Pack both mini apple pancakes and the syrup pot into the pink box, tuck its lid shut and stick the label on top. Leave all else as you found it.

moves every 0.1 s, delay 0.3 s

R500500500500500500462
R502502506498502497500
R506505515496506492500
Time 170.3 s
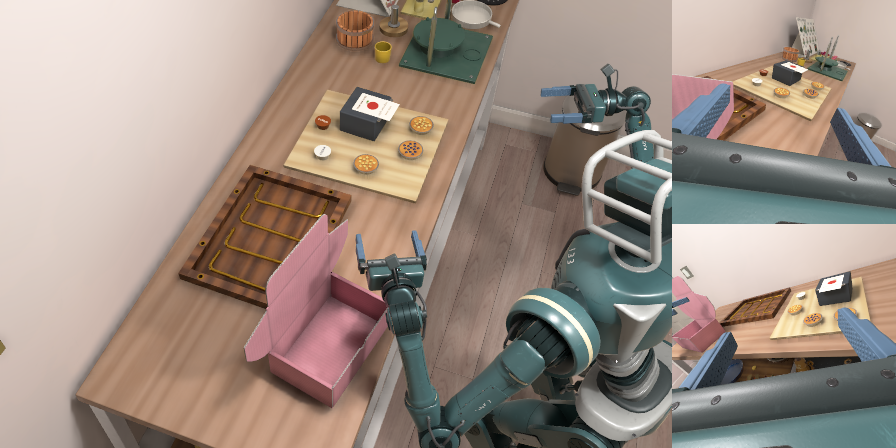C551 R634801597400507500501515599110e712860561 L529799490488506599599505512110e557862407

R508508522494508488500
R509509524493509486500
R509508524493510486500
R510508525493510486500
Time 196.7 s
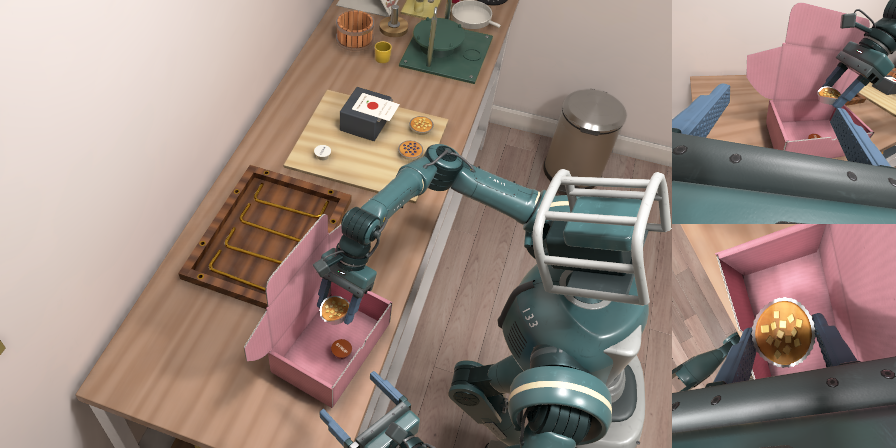C551 R500820451477591466418500557060e559788527 L508799398435506576576505565110e577862344

R491515502500500501500
R497507503
hold
R500500500
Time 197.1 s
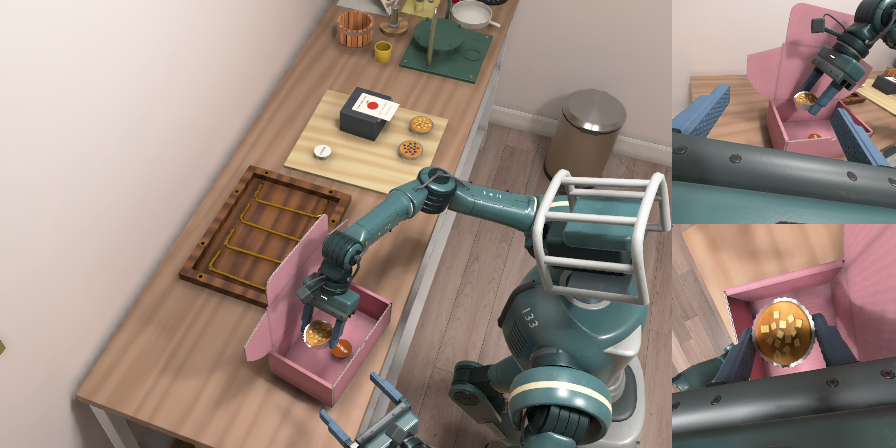C551 R492826441478591464415501553060e555791514 L508799398435506576576505565110e577862344

hold
R498507499
R496519497
R496531496
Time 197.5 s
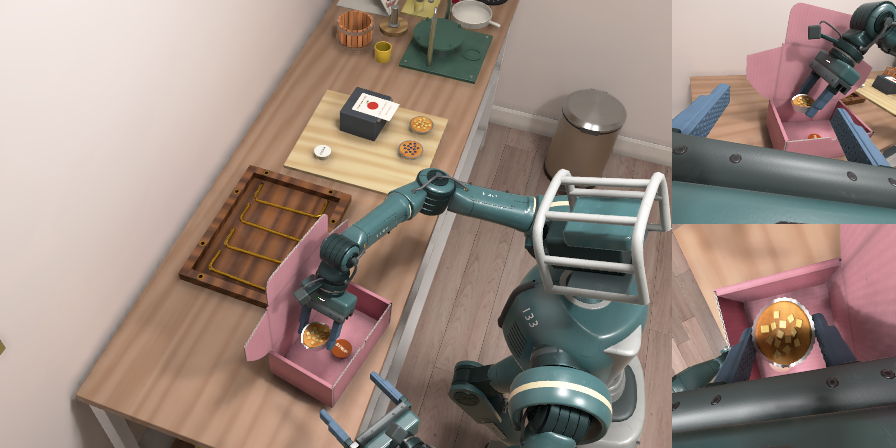C551 R491828442478591464415500553060e555792515 L508799398435506576576505565110e577862344

R498538498
R499539499
R499535500
R500529500
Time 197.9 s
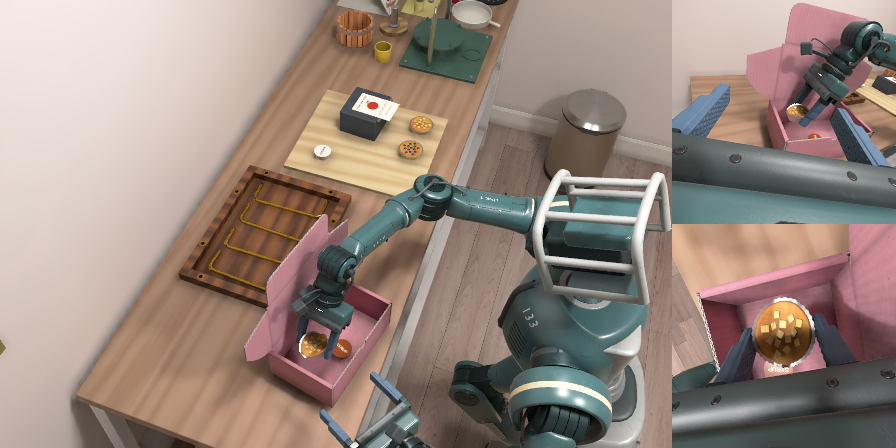C551 R490837440478591464415500553060e554796514 L508799398435506576576505565110e577862344

R501520500
R500512500
hold
R500501500
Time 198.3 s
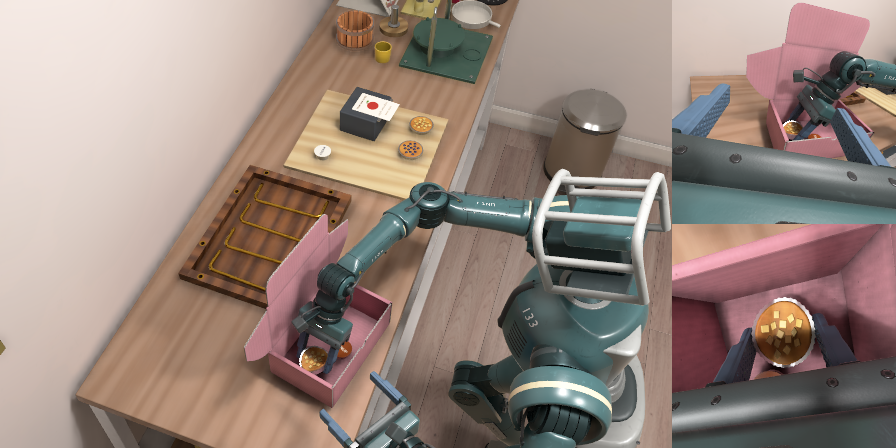C551 R490852440478591464415500553060e554804515 L508799398435506576576505565110e577862344

hold
hold
R500500500500500500527
hold
hold
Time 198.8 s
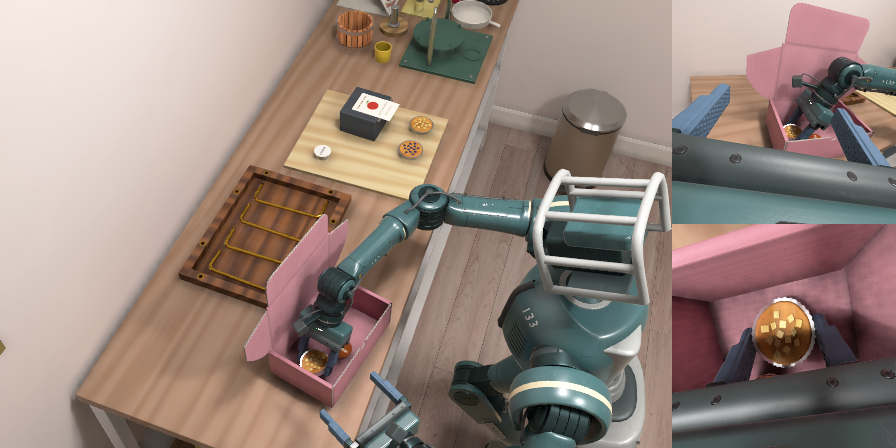C551 R490854440478591464415500553060e554806515 L508799398435506576576505565110e577862344

hold
hold
hold
R500492500
